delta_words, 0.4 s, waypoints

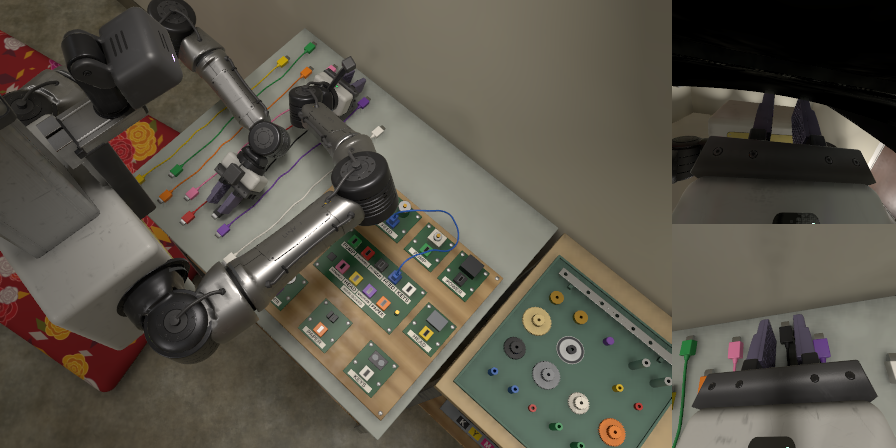R 55 1146 778, 62 42 66, 73 0 -69, 25. L -236 1147 470, -63 42 -65, 72 0 -69, 25. Base. Camera 1185, 1 94 35, 100 -1 0

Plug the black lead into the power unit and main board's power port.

R left 1 down 15 ccw 1 L down 15 ccw 1 B500500500
